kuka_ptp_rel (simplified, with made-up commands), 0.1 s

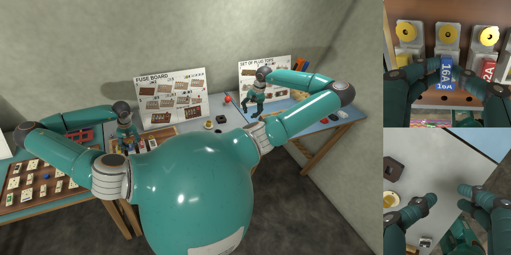R joints 53 117 -51 122 -71 75 -8, 301 -449 171, 0 -1 -100, -85 -53 0, 27, tips 0 -22 145, 12 21 147, -12 21 147. L joints 78 66 -72 127 -95 84 -12, 349 182 78, 0 0 -100, 0 -100 0, 9, tips 0 12 144, 12 -14 146, -12 -14 146. Torso joints 484. Base. Camera -306 159 856, 63 -29 -72, -35 -93 6

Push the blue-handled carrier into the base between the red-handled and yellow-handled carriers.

R: PTP_REL {A1 0.01, A2 -0.04, A3 0.03, A4 0.07, A5 -0.04, A6 0.05, A7 0.11}
L: PTP_REL {A1 -0.08, A2 0.06, A3 0.00, A4 0.02, A5 -0.02, A6 -0.05, A7 -0.06}
L: GRIP(0.0)
